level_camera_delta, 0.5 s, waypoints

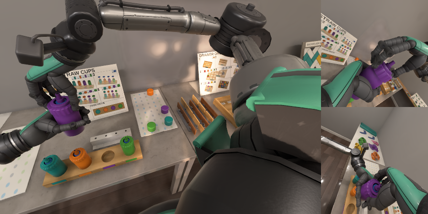R -247 225 244, -9 100 -4, -99 -8 8, 50, tips 15 15 125, 21 80 126, 4 81 125, -13 72 121, -27 76 109. L -216 278 251, 99 6 12, 12 -2 -99, 14, tips 15 -26 123, 22 -63 125, 4 -49 122, -12 -55 121, -28 -70 109. Base. Head -44 42. Camera 613, 1 68 73, 100 -1 0

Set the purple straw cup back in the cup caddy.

R500500500500494500485t507524495i499487498m500490498r500501501l500500500 L500499500500499501505t501503500i500498499m500497499r500497499l500497500 B500500500 E501500
